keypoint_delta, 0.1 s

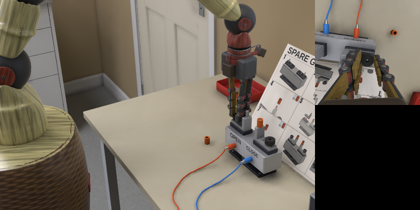R 189 743 1315, 0 100 0, -60 0 80, 25. Base. Camera 871, -3 47 88, 100 5 0

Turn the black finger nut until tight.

R500500499508500491494500510 B500500500
